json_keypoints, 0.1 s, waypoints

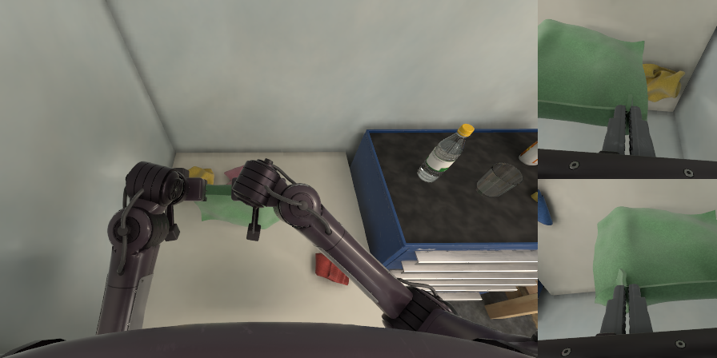R 464 22 1108, 46 1 -89, 0 100 1, 4. L 464 191 1110, 47 -1 -88, 1 100 -1, 4. Base. Head 0 54. Camera 129 0 1643, 58 0 -82, 0 -100 0
{"right": {"points": [408.5, 21.1, 1214.0, 464.2, 10.1, 1107.6, 464.3, 33.8, 1107.9]}, "left": {"points": [407.4, 192.1, 1215.8, 463.7, 203.2, 1109.8, 463.5, 179.0, 1109.9]}, "base": [0.0, 0.0, 0.000], "head": [0.000, 0.949]}

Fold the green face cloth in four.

{"right": {"points": [408.2, 21.0, 1213.6, 464.0, 11.3, 1107.3, 464.2, 31.3, 1107.5]}, "left": {"points": [407.0, 192.6, 1215.3, 463.5, 201.9, 1109.4, 463.4, 181.9, 1109.5]}, "base": [0.1, 0.8, 0.000], "head": [0.007, 0.948]}
